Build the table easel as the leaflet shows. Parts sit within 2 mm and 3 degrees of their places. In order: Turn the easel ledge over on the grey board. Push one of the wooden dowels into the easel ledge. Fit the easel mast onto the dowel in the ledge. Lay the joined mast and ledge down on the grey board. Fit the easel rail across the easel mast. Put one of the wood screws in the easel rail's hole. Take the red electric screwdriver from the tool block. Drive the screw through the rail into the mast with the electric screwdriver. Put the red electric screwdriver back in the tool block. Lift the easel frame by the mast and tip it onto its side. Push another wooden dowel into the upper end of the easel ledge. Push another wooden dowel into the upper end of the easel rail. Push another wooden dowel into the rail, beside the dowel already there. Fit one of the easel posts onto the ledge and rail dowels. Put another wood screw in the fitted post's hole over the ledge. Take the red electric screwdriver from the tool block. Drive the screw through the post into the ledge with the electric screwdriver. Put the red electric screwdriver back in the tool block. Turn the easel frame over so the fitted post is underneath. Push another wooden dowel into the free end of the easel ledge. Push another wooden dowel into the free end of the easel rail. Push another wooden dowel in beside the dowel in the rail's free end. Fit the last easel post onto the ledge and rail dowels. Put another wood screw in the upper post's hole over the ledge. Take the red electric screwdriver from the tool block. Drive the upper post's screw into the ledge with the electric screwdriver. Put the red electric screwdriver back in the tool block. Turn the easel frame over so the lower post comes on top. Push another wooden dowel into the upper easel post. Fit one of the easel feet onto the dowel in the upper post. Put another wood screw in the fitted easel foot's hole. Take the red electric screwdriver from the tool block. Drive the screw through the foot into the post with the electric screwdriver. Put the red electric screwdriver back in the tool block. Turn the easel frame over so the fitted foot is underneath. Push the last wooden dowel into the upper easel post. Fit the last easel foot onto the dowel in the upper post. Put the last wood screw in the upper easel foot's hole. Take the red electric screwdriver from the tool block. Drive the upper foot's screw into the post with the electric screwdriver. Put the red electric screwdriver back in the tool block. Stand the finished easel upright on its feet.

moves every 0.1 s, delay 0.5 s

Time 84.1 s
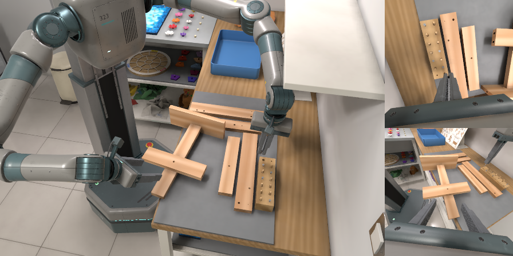C546 R461724415548570553573501432080e344679394 L554730440491599508403489524006e550637516

L433496501500504499500
L433496500499504498500
L433495499498503498500
L434494498497503497500
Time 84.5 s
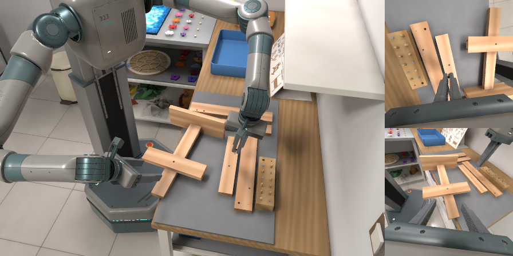C546 R461724415548570553573501432080e344679394 L530728440488598514405484528006e547633511

L435494498496503495500
L437496497496504494500
L442498497495504493500
L457506498496503494500e471493475
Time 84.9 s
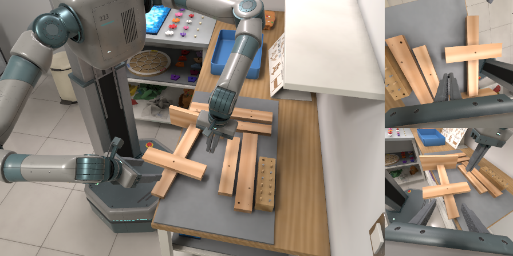C546 R461724415548570553573501432080e344679394 L507727440491599514406487533006e542630505

L473513500496502495500e479500482
L489512501
L496506501
hold
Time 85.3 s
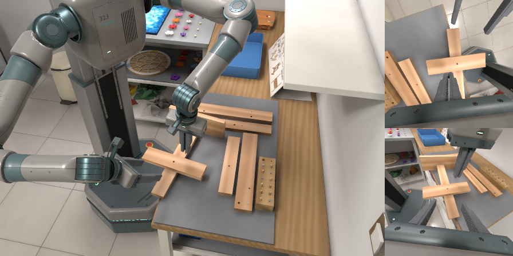C546 R461724415548570553573501432080e345679394 L485726438498600509407495537006e533626495

hold
hold
hold
hold
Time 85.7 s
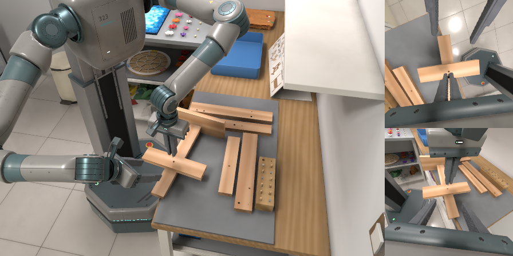C546 R461724415548570553573501432080e345679394 L478729437503600506408500539006e528626491

hold
L501505502
L501511503
L501514503
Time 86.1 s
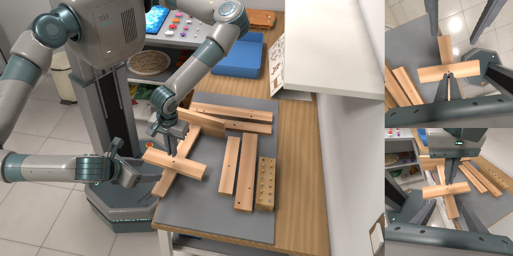C546 R461724415548570553573501432080e345679394 L478729437503600506408500539006e527626491

L500513503
L500511502500500500500
L500511502
L500512502
L500512502
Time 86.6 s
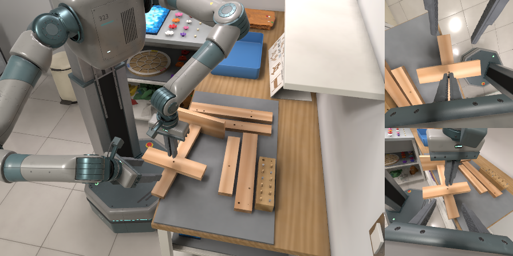C546 R461724415548570553573501432080e345679394 L478733438503600506408500539006e528628491

L501512502
L501511502
hold
L500504502
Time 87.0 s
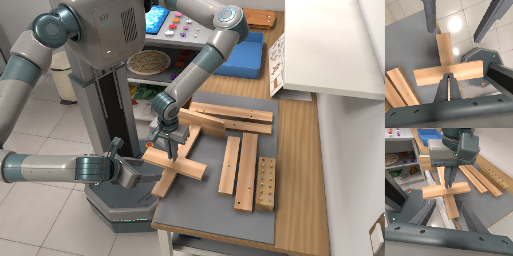C546 R461724415548570553573501432080e345679394 L478737438503600507408500539006e527631490

hold
hold
L500491501
L500478500
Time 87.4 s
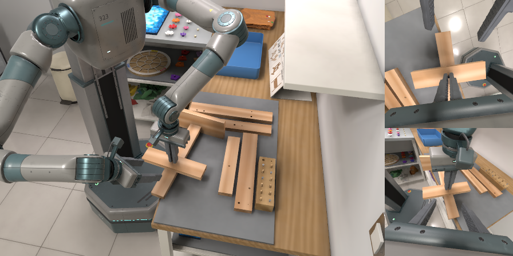C546 R461724415548570553573501432080e345679394 L478740438503600506408500539006e527633490

L499468500
L499468500
L498479501
hold
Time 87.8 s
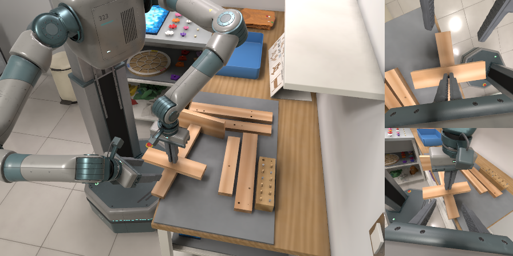C546 R461724415548570553573501432080e345679394 L478740438503600507408500539006e527633490

hold
L500499501
hold
hold
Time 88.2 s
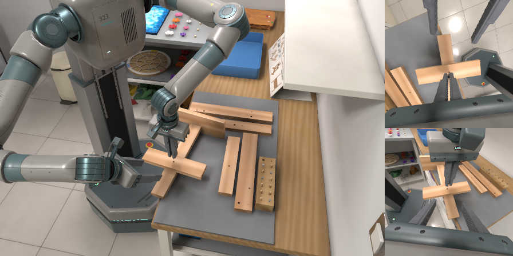C546 R461724415548570553573501432080e345679394 L478730437503600506408500539006e528627491

hold
R501507493501496499492
R502516484504492497500
R502523477506487496500
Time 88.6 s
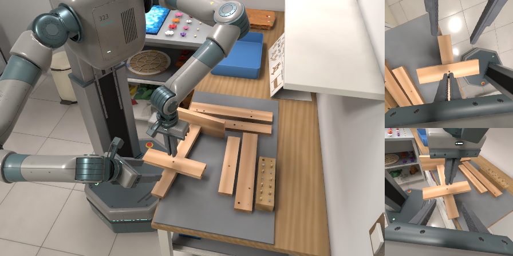C546 R461724415548570553573501432080e345679394 L478730437503600507408500539006e528627491

R502524475507485495500
R501523476507485494500
R501522477508486494500
R500520482507487494500
R501517487507488495500
